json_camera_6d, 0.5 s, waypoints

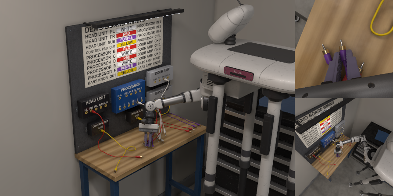R 2 271 2267, -7 100 -5, -99 -6 14, 12. Camera 1117, 0 -93 -38
{"arm": {"position": [0.002, 0.271, 2.267], "rotation": [-0.138, -0.060, -0.989, -0.988, -0.060, 0.142], "gripper": 0.012}}

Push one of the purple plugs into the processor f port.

{"arm": {"position": [0.004, 0.250, 2.258], "rotation": [-0.151, -0.064, -0.986, -0.986, -0.064, 0.155], "gripper": 0.000}}
